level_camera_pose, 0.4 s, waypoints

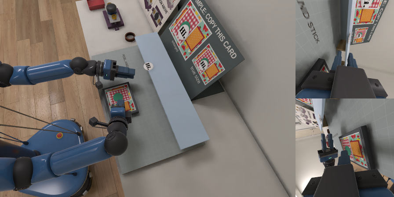R -93 686 314, -4 51 86, 5 86 -51, 0. L -52 677 455, 98 21 -2, 21 -98 -7, 22. Base. Camera 1630, 3 90 44, 100 -3 0
R477672329496551586505586449000 L487669364598521498521402493022 B500500500

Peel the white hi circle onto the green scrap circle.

R479671328479553582513585449000 L490669367597515518515401500022 B501500500
